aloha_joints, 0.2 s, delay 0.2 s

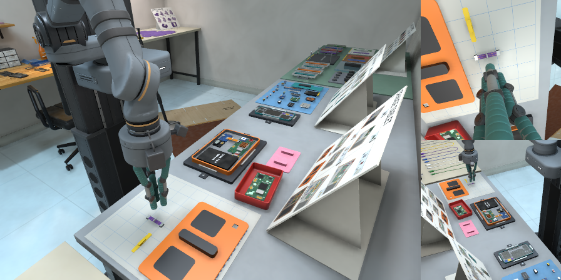R joints 89 -75 54 96 -8 36 36, 447 -252 55, -1 1 -100, -86 -51 0, 12. Torso joints 865. Base. Camera 800 -539 488, -48 71 -52, 83 55 -2
[1.557, -1.311, 0.935, 1.680, -0.148, 0.620, 0.625, 0.09, 0.865, 0.000, 0.000, 0.000]

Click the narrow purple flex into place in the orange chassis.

[1.551, -1.246, 1.009, 1.628, -0.149, 0.590, 0.582, 0.09, 0.865, 0.000, 0.000, 0.000]
